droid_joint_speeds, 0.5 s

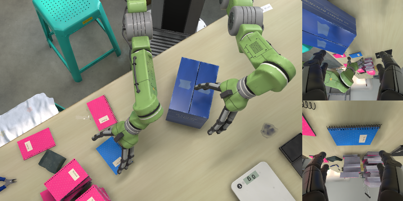R joints -18 55 10 37 117 93 120, 795 -115 79, 52 -42 -74, 63 78 0, 126, tips 18 -74 147, 18 74 147, -18 74 147, -18 -74 147. L joints 11 29 74 27 142 161 -39, 621 176 252, 21 -46 -87, 91 42 0, 126, tips 18 74 147, 18 -74 147, -18 -74 147, -18 74 147. Torso joints 513. Camera 926 32 1148, -31 -4 -95, -20 98 2

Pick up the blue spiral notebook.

[0.00, 0.06, -0.18, -0.10, 0.06, -0.23, 0.23, 0.00, 0.000, 0.000, 0.000, 0.000, 0.000, 0.000, 0.000, 0.000, 0.000, 0.000, 0.000, 0.000, 0.00, 0.00, 0.00, 0.00, 0.00, 0.00, 0.00, 0.00, 0.000, 0.000, 0.000, 0.000, 0.000, 0.000, 0.000, 0.000, 0.000, 0.000, 0.000, 0.000, 0.000]
